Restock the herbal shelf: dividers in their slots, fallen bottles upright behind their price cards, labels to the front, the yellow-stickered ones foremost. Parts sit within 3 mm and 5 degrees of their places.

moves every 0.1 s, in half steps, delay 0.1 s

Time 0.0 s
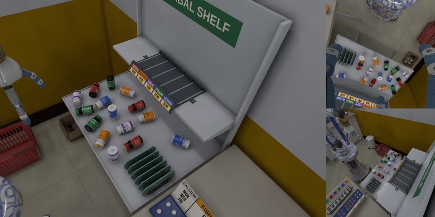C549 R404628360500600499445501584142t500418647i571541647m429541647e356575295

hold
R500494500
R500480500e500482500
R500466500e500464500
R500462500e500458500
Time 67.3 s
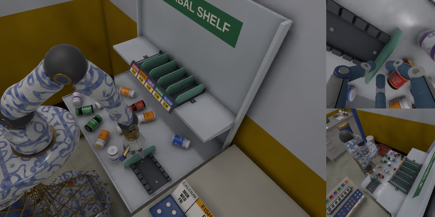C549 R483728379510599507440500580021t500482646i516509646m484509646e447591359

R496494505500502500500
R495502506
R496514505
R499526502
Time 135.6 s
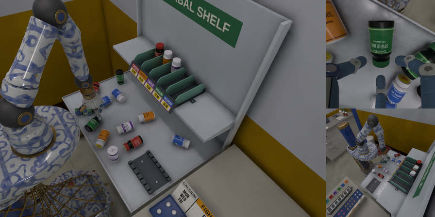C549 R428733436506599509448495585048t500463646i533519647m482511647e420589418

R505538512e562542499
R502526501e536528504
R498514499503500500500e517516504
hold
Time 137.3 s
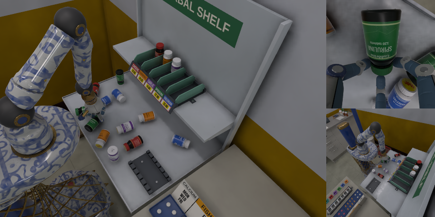C549 R429740438508599515448492585038t500473647i527516648m482511647e432598418

Ri496495499
R500498500i497494499
R500486500
R503472500
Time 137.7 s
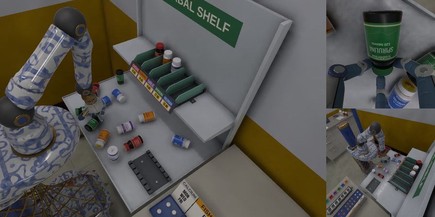C549 R429740438508599515448492585037t500474647i527517648m482511647e432598418

R517458501504502498500
R536446501511506496500
R560436500519510492500
R581426499523512488500
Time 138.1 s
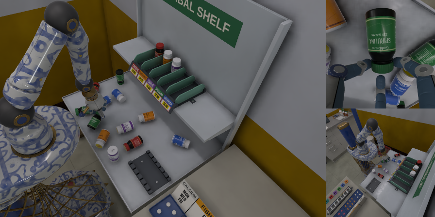C549 R433731438510598519450489586037t500474647i528517648m482511647e429590411

R589418498523512488500
R586414496520514488500
R583410493515514491500
R582404492512514495500
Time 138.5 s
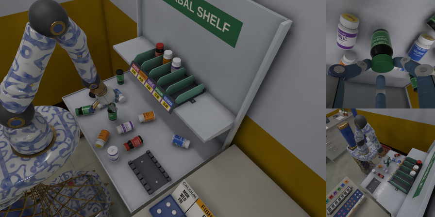C549 R452714438522592533457479588037t500474647i528517648m482511647e428579391

R579400492508514496500
R576398490505514497500
R572396491505514497500
R572396491504514498500
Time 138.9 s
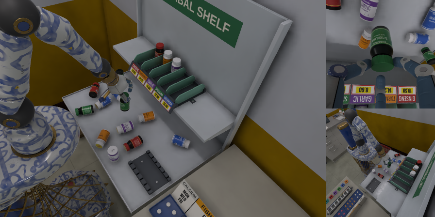C549 R469692436528589536466475590037t500474647i528516648m482511647e416571378

R572398491504512498500
R573398493504512498500
R576402495504514498500
R583404503505514497500
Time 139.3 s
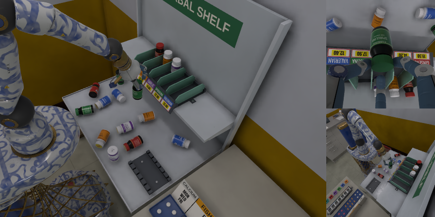C549 R486669433533588535475472593037t500474647i528516648m482511647e407569375

R589418514505516497500
R596430525504516495500
R601456544504516495500e566528536
R602480558504516495500
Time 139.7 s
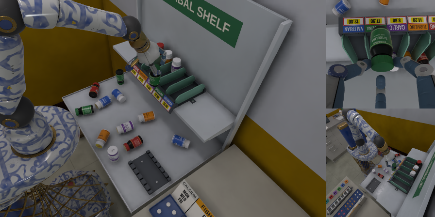C549 R506650436539586534485470594037t500474647i528516648m482511647e414571377

R590502563503514497500
R572514554503510497500
R550516541503506497500
R528516526
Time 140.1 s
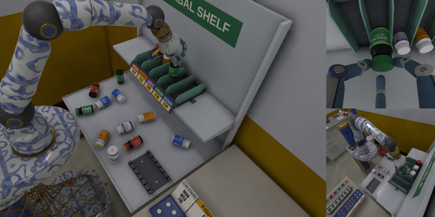C549 R526649448543585531494469595037t500474647i528516648m482511647e430580387

R511508512503500497500
hold
hold
hold
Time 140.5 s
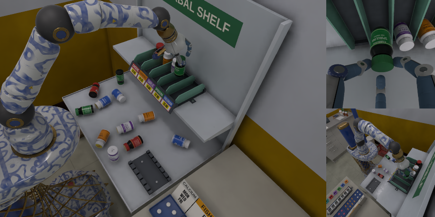C549 R530651451544584531495468595037t500474647i528516648m482511647e434583389

R508508506500502500500
R517520511497504500500
R528538520496508502500
R535548526496510502500
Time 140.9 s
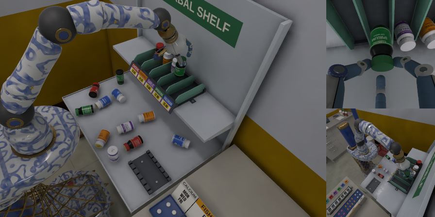C549 R531653452544585530496469595037t500474647i528516648m482511647e436585391

R529550524496508502500
R519546515497504500500
R509532505498502499500
R502518501
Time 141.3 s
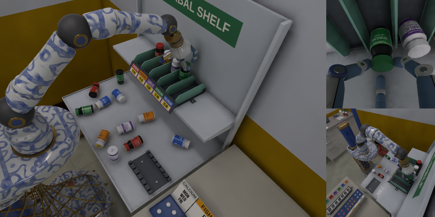C549 R538664457545586525502472596037t500474647i528516648m482511647e442593398

R497508500
hold
R500500500
hold
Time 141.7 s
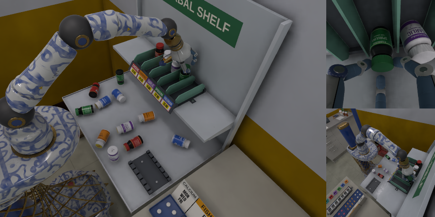C549 R538667457545586524502472596037t500474647i528516648m482511647e443594399

Rt500497500i503502500
Rt500497499
Ri503502500
Rt500497499i503501500
R500500500t500495500i502501499
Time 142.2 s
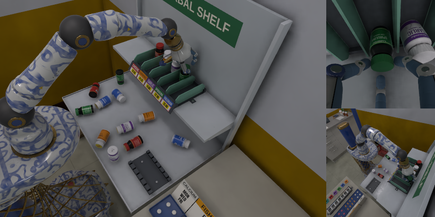C549 R538667457545586524502472596041t500471646i531518648m482511647e443594399

Rt500494501
Rt500494501
Rt500495500
Rt500497500
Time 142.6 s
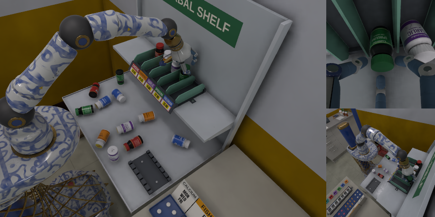C549 R538667457545586524502472596047t500464647i533519647m482511647e443594399

hold
hold
R493490496
R485480493
R465476489499504502500
